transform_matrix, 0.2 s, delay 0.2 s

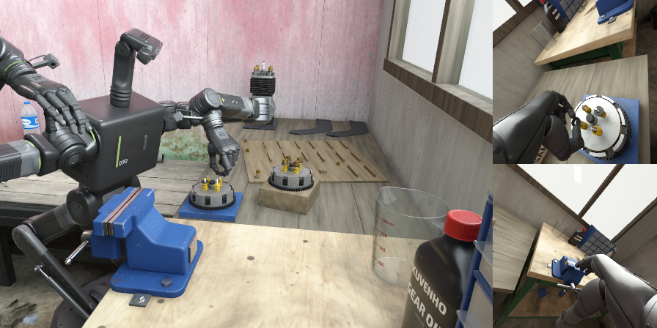R 329 -378 303, 35 0 -94, 94 1 35, 96, tips 15 -12 123, 21 106 124, 4 106 125, -13 107 122, -28 104 102. L 447 23 98, 0 0 -100, -92 39 0, 7, tips 17 -31 107, 18 -61 108, 6 -45 63, -10 -42 57, -22 -41 51. Base. Camera 1056 -906 541, -46 82 -34, 87 50 2
right matrix: -0.005 0.939 0.345 0.329 1.000 0.005 0.001 -0.378 -0.001 0.345 -0.939 0.303; gripper: 0.096; thumb: 0.015 -0.012 0.123; index: 0.021 0.106 0.124; middle: 0.004 0.106 0.125; ring: -0.013 0.107 0.122; little: -0.028 0.104 0.102
left matrix: -0.389 -0.921 -0.001 0.447 -0.921 0.389 0.002 0.023 -0.001 0.002 -1.000 0.098; gripper: 0.007; thumb: 0.017 -0.031 0.107; index: 0.018 -0.061 0.108; middle: 0.006 -0.045 0.063; ring: -0.010 -0.042 0.057; little: -0.022 -0.041 0.051
base: 0.000 0.000 0.000

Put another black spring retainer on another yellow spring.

right matrix: -0.005 0.939 0.345 0.329 1.000 0.006 0.000 -0.378 -0.002 0.345 -0.939 0.303
left matrix: -0.389 -0.921 -0.001 0.448 -0.921 0.389 0.001 0.023 -0.001 0.001 -1.000 0.086; gripper: 0.000; thumb: 0.017 -0.035 0.104; index: 0.019 -0.057 0.106; ring: -0.011 -0.042 0.057; little: -0.021 -0.041 0.052
